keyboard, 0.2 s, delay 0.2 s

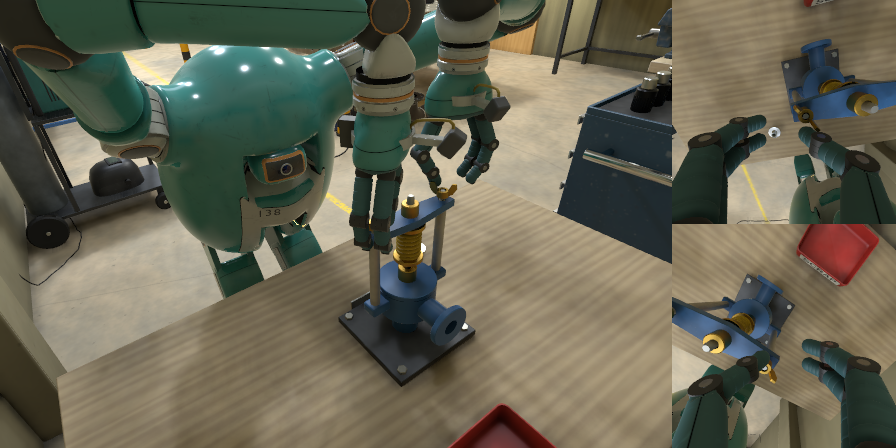R 38 283 404, 0 100 0, -35 0 -94, 35, tips 0 -24 144, 12 28 147, -12 28 147. L 147 283 529, 0 100 1, -94 1 -33, 35, tips 0 25 145, 12 -27 147, -12 -27 147. Base. Camera 536, -4 56 83, 100 6 0

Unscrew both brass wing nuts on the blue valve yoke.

R> a14 z5 L> d8 s10 z5 thumb 0 1 0
